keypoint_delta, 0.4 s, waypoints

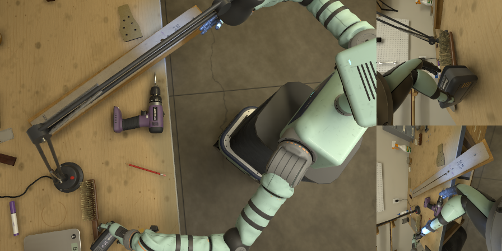R 75 792 449, -69 -3 -72, -43 82 37, 81, tips 13 -10 103, 18 89 104, 3 90 105. L -278 1008 -245, -52 75 -41, 75 16 -65, 67, tips 13 -1 106, 18 -80 107, 3 -82 106. Camera 1999, 1 99 16, 100 -1 0

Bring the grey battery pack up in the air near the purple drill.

R500500500t500500500i500500500 L480533484495498504504500496t501489500i500508500m500505500
